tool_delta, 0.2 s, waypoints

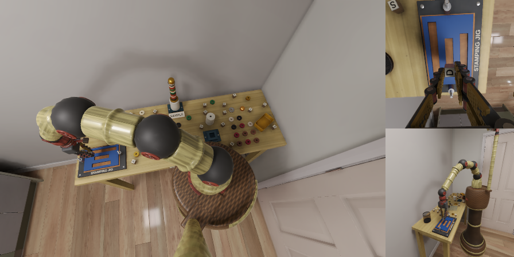R -604 937 289, 2 100 -1, 19 -1 -98, 21. Camera 1067, 1 90 43, 100 -1 0

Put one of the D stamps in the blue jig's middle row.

R499499516500499500492
